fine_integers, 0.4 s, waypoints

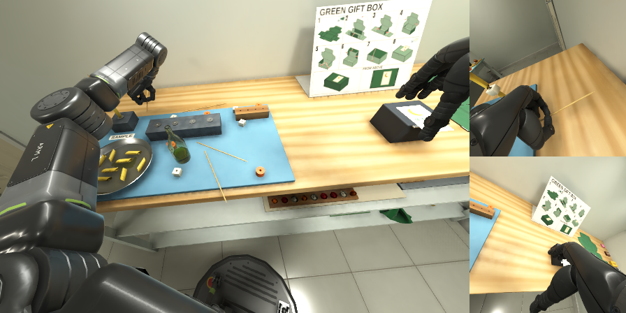R 470 -178 214, 0 0 -100, 100 0 0, 96, tips 15 -12 123, 21 106 124, 4 106 125, -13 107 122, -28 104 102. L 569 588 38, 14 11 -98, 62 -78 0, 0, tips 18 -38 106, 19 -51 108, 6 -44 65, -10 -42 57, -22 -41 52. Base. Head 20 43. Camera 154 30 395, 56 25 -79, 34 -94 -6
46989,-17775,21385,-22206,-22204,41,9600,1493,-1202,12307,2112,10563,12425,394,10631,12533,-1255,10667,12163,-2815,10435,10224,56886,58785,3755,-28994,-10066,-2675,0,1762,-3848,10599,1916,-5110,10789,637,-4445,6481,-963,-4208,5728,-2170,-4107,5238,0,0,0,3486,7502

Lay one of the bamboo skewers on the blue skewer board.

46966,-17807,21393,-22209,-22204,14,9600,1492,-1200,12307,2112,10562,12425,393,10631,12533,-1256,10666,12164,-2816,10434,10224,56867,50595,7740,-30206,-6829,-2606,40,1842,-4241,10388,1985,-4868,10574,630,-4456,6524,-968,-4259,5707,-2117,-4047,5215,-18,-12,1,3486,7498
